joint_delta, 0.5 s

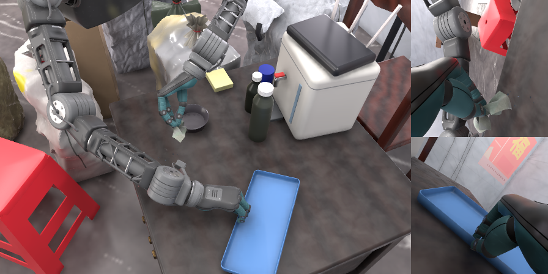R joints 44 28 -26 54 84 -38 -53, 767 -289 23, 41 24 -88, 75 46 48, 0, tips 17 41 124, 20 54 126, 4 51 124, -12 48 121. L joints 78 4 -83 76 106 -49 -92, 499 -231 140, 42 -47 -78, 75 66 1, 0, tips 11 -38 125, 17 -50 125, 5 -50 126, -13 -47 122. Torso joints 31. Base. Camera 960 -677 879, -38 49 -79, 79 62 0

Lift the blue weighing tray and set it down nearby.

R524523479531464463568500t500526487i499480491m501495497r500497499 L511498511472494501514501t507474490i502516493m500509495r500499500 B500500500
